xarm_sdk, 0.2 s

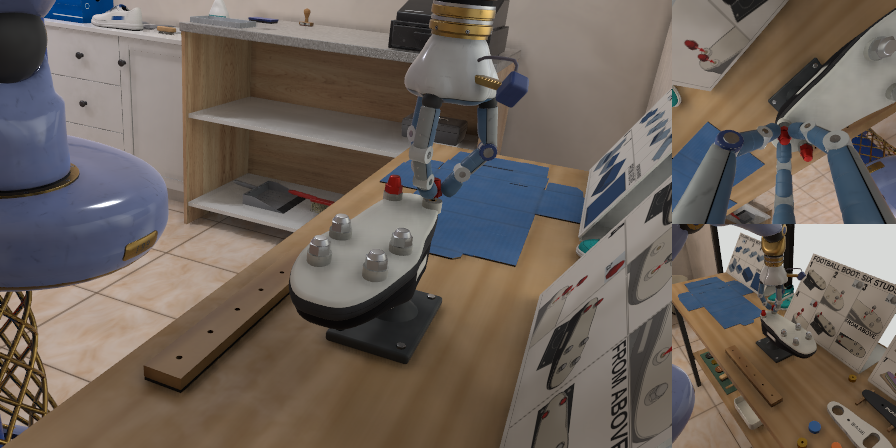R 569 97 157, -1 -1 -100, -95 -31 1, 12, tips 0 -13 146, 12 7 146, -13 7 146. Base. Camera 703 -518 356, -34 86 -38, 91 40 8
arm.set_servo_cartesian([568.6, 96.9, 157.3, 179.4, -0.2, -71.8])
arm.set_gripper_position(73)
arm.move_thumb(0.0, -13.3, 146.2)
arm.move_index(12.3, 7.0, 146.4)
arm.move_middle(-12.7, 7.4, 146.2)
base.move(0.0, 0.0, 0.0)

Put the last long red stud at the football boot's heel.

arm.set_servo_cartesian([568.3, 96.0, 155.3, 179.5, -0.2, -71.8])
arm.set_gripper_position(0)
arm.move_thumb(0.0, -8.6, 144.2)
arm.move_index(6.1, 3.6, 143.2)
arm.move_middle(-6.4, 3.9, 143.2)
base.move(0.2, -0.2, 0.0)
